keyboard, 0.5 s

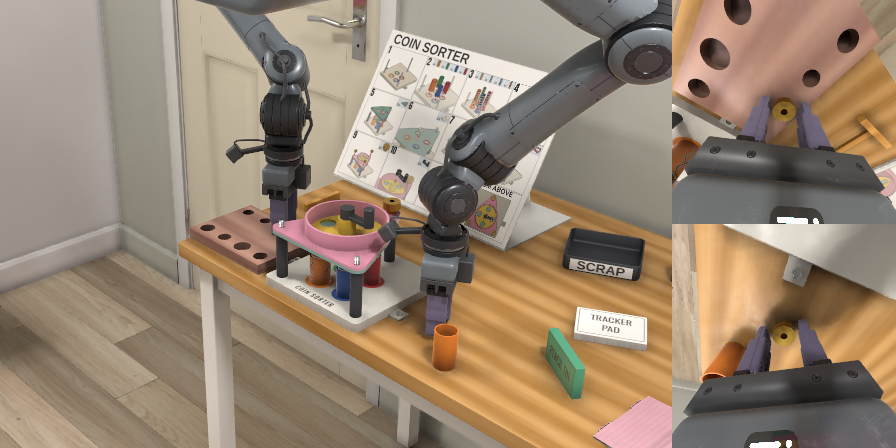R 169 763 1221, 0 100 0, 27 0 96, 40. L -81 753 1524, 0 100 0, 27 0 96, 40. Base. Camera 770, 1 44 90, 100 -2 0

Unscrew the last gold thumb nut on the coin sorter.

R> r36 e12 L> r28 x14
